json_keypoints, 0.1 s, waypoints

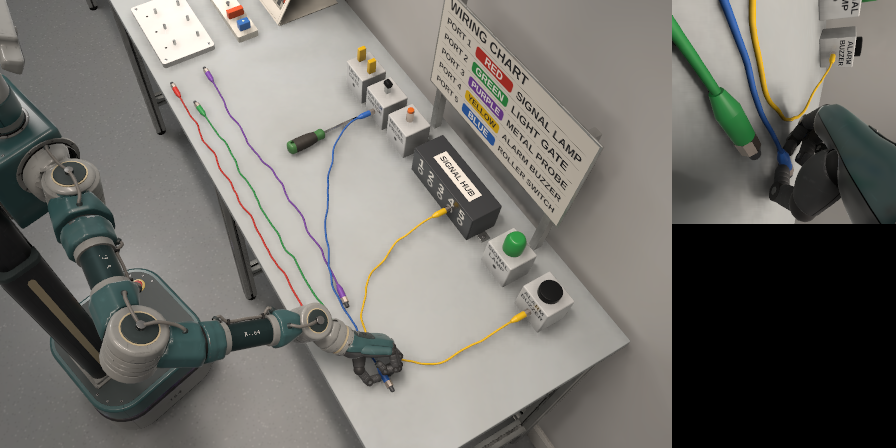R 287 -768 2, -19 -67 -72, 96 -29 1, 3, tips 17 34 107, 18 60 108, 6 44 74, -10 40 66, -21 39 59. Base. Camera -79 -992 1300, 37 37 -86, 71 -71 0
{"arm": {"points": [310.4, -687.9, 88.5, 276.1, -764.5, 2.0, 298.2, -771.2, 2.2], "thumb": [17.0, 33.8, 106.8], "index": [18.2, 59.7, 108.4], "middle": [6.5, 43.9, 74.3], "ring": [-9.6, 39.9, 66.1], "little": [-21.3, 39.2, 59.4]}, "base": [0.0, 0.0, 0.000]}

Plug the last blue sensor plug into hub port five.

{"arm": {"points": [305.8, -697.1, 92.5, 274.5, -764.0, -2.6, 293.8, -769.8, -2.8], "thumb": [19.4, 48.3, 98.0], "index": [21.4, 44.9, 99.1], "middle": [6.5, 43.9, 71.3], "ring": [-9.6, 39.9, 63.6], "little": [-21.3, 39.2, 57.4]}, "base": [0.3, -0.4, 0.000]}
